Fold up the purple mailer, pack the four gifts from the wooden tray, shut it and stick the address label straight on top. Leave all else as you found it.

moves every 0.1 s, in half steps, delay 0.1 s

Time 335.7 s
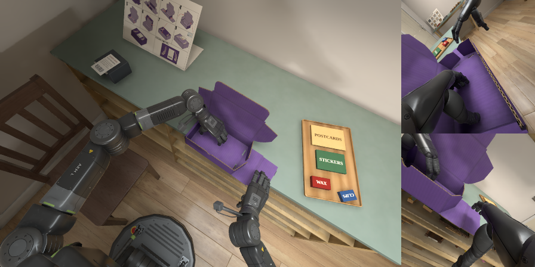C566 R556697273516594531549465580096t515469612i521625611m504626612r487622611l471619591e571678170 L520698329502600500414501550078t515500624i521407625m504407625r487406622l472406608e433651307

R508536486531490478500r500505496e484512431
R498538485531494478500t500499499e477522442
R480544484533498480500l499502497e463546454
R468548483535504481500e450566463
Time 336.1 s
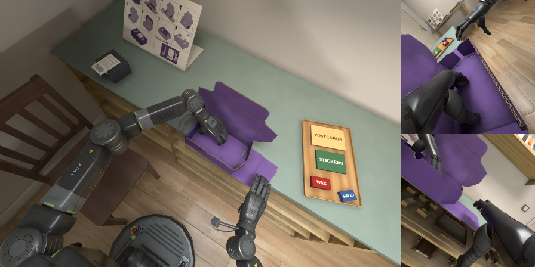C566 R558703271526581552537442573096t515464607i521630607m504631608r487630605l470623586e568681155 L520698329502600500414501550078t515500624i521407625m504407625r487406622l472406608e433651307

R457552484534508483500 Lt501502501
R456552488534508483500
R457558492533508484500
R462562495529508487500 Lm499493501
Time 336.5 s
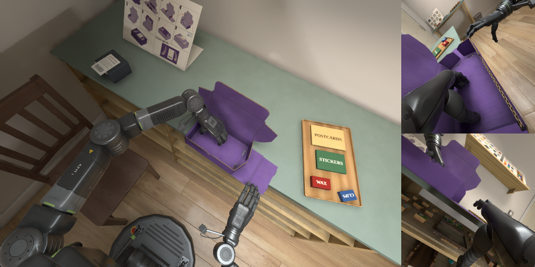C566 R550712268538563568531422555096t515464606i521630607m504631608r487631604l470623586e556695149 L520698329501600501414501550078t515499625i521407625m504407625r487406622l472406608e433651307

R470558502521506491500 Lt500495500i500503500m500500501
R479554507516506494500e462534516 Lt501487500i500507500m500503500
R490538507509504496500 Lt501479500i500510501m500506500
R494526507 Lt501482500i500507500m500505500
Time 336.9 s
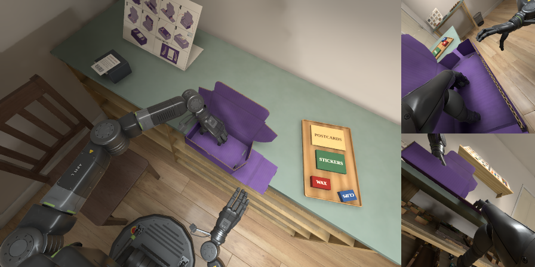C566 R544724268545548575527413540096t515464606i521630607m504631608r487631604l470623586e545706150 L520698329501600501414501550076t515500625i521409625m504407625r487406622l472406608e433651307

Lt501488500i500504500m500503500
Lt501494500i500502500m500501500
R501500502 Lt501497500i500501501m500500501
R501500502 Lt501499500i500500501m500499501
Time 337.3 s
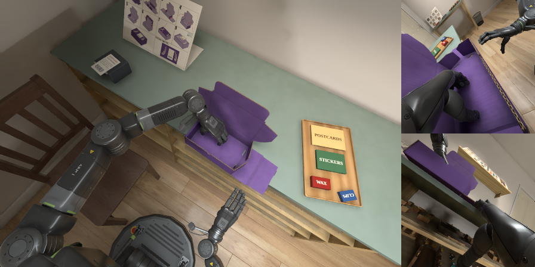C566 R543727268545547576527412538096t515464606i521630607m504631608r487631604l470623586e543707151 L520698329500600501414500550070t514495625i521410625m504409624r487406622l472406608e434650307

Lt501500500i500499500
Lt501501500
Lt501502500i500498500
R502500507 Lt501502500m500498501
R508500515 Lt501503500
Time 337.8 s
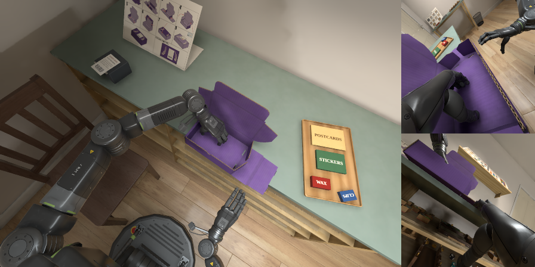C566 R544727268545547576527412538096t515464606i521630607m504631608r487631604l470623586e543707151 L520698328500600501414500550071t514495625i521410625m504409625r487406622l472406608e433650307

R516500523
R522500531
R527498537
R528498539
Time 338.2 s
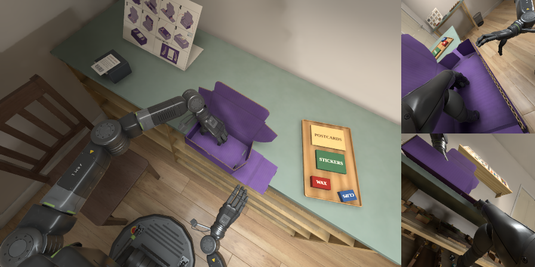C566 R546727272545547576527412538096t515464606i521630607m504631608r487631604l470623586e544708154 L520698328501600500414500550071t514495625i521410626m504409625r487406622l472406608e433650307

R525498536
R520500531
R514496518498498499500
R510490509498494501500
